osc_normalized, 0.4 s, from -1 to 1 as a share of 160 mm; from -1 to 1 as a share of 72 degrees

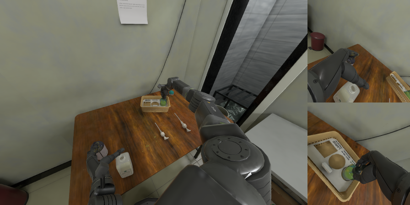R 565 -641 127, -1 1 -100, 93 -38 -1, 23, tips 15 26 125, 21 65 126, 4 63 125, -13 58 122, -28 60 109. L 356 -68 236, 57 -71 -42, -78 -62 0, 96, tips 15 12 123, 22 -106 124, 4 -106 126, -13 -107 121, -28 -102 104. Base. Head -42 38. Camera 65 -61 673, 57 -52 -63, -67 -74 1

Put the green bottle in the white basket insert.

[0.002, -0.001, -0.002, 0.000, 0.000, 0.000, 0.33, -0.006, -0.036, 0.001, 0.000, 0.032, 0.000, 0.000, 0.033, 0.000, 0.000, 0.044, 0.000, 0.000, 0.044, 0.000, 0.002, -0.002, -0.001, 0.000, 0.000, 0.000, -1.00, 0.000, 0.000, 0.000, 0.000, 0.000, 0.000, 0.000, 0.000, 0.000, 0.000, 0.000, 0.000, 0.000, 0.000, 0.000, 0.000, 0.000, 0.000, 0.000, 0.000]
